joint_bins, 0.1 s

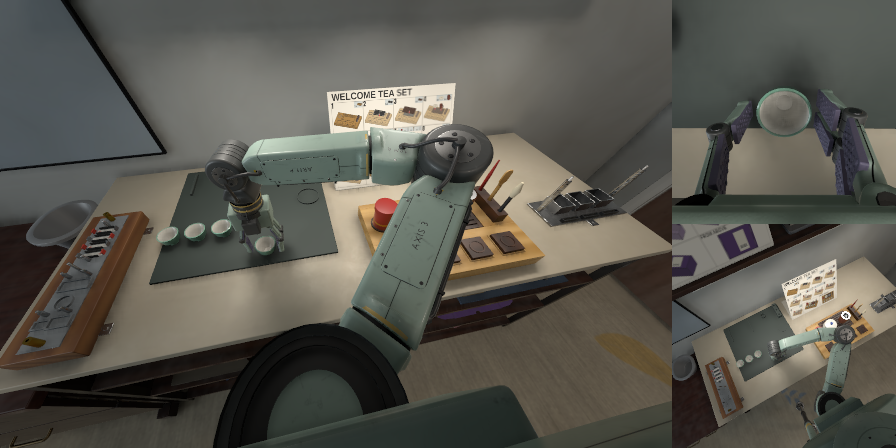R joints 49 106 -87 125 -75 83 76, 598 104 42, 0 0 -100, 0 -100 0, 67. Torso joints 603. Base. Head -11 50. Camera 231 -15 528, 63 -12 -77, -19 -98 0

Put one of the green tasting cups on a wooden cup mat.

128 128 128 128 128 128 128 99 128 128 128 128 128 128
